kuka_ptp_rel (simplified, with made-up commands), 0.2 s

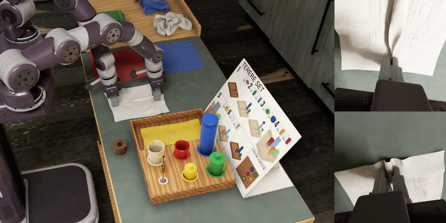R joints -24 82 -4 62 -2 37 24, 549 27 14, 6 0 -100, 4 -100 0, 14. L joints -31 25 71 69 -20 10 49, 370 21 19, 12 -1 -99, -1 -100 0, 2. Torso joints 720. Base. Camera 226 -1248 1158, 21 70 -68, 96 -26 2

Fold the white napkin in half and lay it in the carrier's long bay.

R: GRIP(13.5)
L: GRIP(0.0)
